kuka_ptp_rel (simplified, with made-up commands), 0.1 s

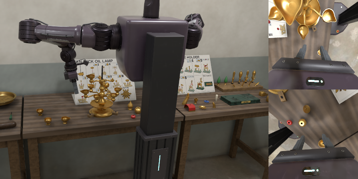R joints 101 38 -126 120 -59 -6 -65, 370 -152 920, 0 1 -100, 79 -61 0, 62. L joints 102 77 -120 120 -66 2 -142, 372 292 956, -1 -18 -98, -100 6 0, 48. Torso joints 812. Base. Camera -1130 516 1536, 87 -34 -35, -34 -94 6

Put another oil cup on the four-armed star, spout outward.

L: PTP_REL {A1 -2.49, A2 1.40, A3 -1.67, A4 -0.35, A5 2.05, A6 -4.10, A7 -3.22}
L: GRIP(57.1)
